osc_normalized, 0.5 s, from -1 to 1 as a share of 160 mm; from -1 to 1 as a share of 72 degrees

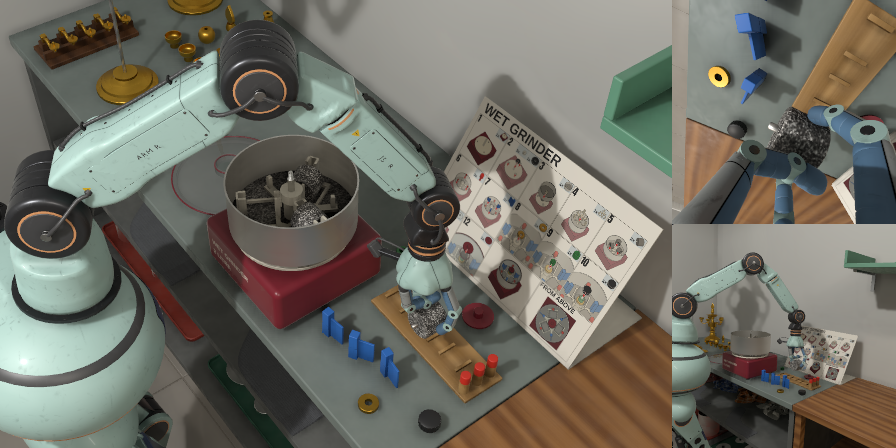R 436 -322 116, -9 -10 -99, 99 -12 -8, 53, tips 0 28 103, 33 16 147, -33 19 147. Base. Camera -258 -1009 1365, 41 55 -73, 80 -60 0

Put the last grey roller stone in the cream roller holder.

[-0.315, 0.430, 0.459, 0.020, -0.012, -0.080, 0.47, 0.000, 0.000, 0.000, 0.000, 0.000, 0.000, 0.000, 0.000, 0.000, 0.000, 0.000, 0.000]
